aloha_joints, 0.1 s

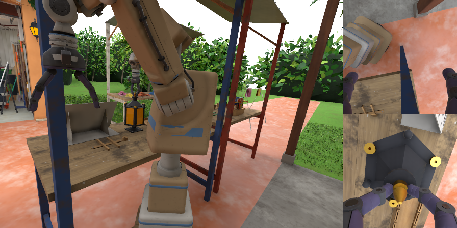R joints -27 133 -6 63 -72 51 117, 309 -648 318, 0 0 -100, 81 -59 0, 18, tips 0 -17 145, 0 17 146. L joints 155 34 -121 110 -84 50 9, 316 283 406, 0 0 -100, 82 57 0, 126, tips 0 75 146, 0 -74 147. Torso joints 541. Base. Camera 48 732 515, -4 -97 -24, -100 2 9
[2.708, 0.595, -2.114, 1.928, -1.465, 0.881, 0.161, 1.00, 0.000, 0.075, 0.146, 0.000, -0.074, 0.147, -0.471, 2.321, -0.103, 1.095, -1.250, 0.890, 2.039, 0.14, 0.000, -0.017, 0.145, 0.000, 0.017, 0.146, 0.541, 0.000, 0.000, 0.000]

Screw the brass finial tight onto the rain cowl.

[2.706, 0.599, -2.113, 1.933, -1.462, 0.877, 0.166, 1.00, 0.000, 0.075, 0.146, 0.000, -0.074, 0.147, -0.483, 2.324, -0.098, 1.083, -1.256, 0.896, 2.421, 0.16, 0.000, -0.019, 0.145, 0.000, 0.019, 0.146, 0.542, 0.000, 0.000, 0.000]
